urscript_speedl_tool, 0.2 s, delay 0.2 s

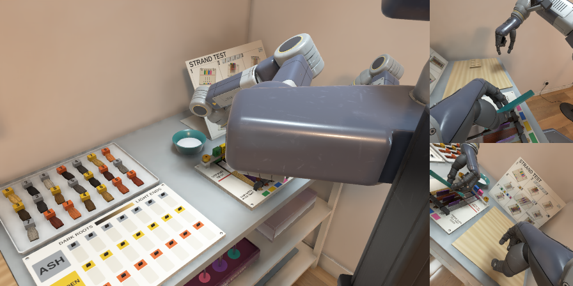R 393 545 949, 0 100 -1, -81 0 59, 21, tips 15 22 125, 15 72 126, 6 43 74, -10 40 66, -21 39 59. L 164 586 842, 46 77 -45, -71 2 -70, 9, tips 15 -32 125, 24 -55 126, 6 -57 125, -11 -43 56, -22 -42 51. Base. Camera 692, 2 56 83, 100 -3 0

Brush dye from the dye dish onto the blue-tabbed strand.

speedl(in_tool([0.000, 0.000, 0.000, 0.00, 0.00, 0.00]), a=5) # right
rq_move(200) # right
set_thumb([0.000, 0.000, 0.000]) # right
set_index([0.000, 0.000, 0.000]) # right
set_middle([0.000, 0.000, 0.000]) # right
set_ring([0.000, 0.000, 0.000]) # right
set_little([0.000, 0.000, 0.000]) # right
speedl(in_tool([-0.019, 0.054, -0.172, 0.01, -0.25, -0.04]), a=5) # left
rq_move(255) # left
set_thumb([0.000, 0.000, 0.000]) # left
set_index([0.000, 0.000, 0.000]) # left
set_middle([0.000, 0.000, 0.000]) # left
set_ring([0.000, 0.000, 0.000]) # left
set_little([0.000, 0.000, 0.000]) # left
set_base([0.000, 0.000, 0.00])
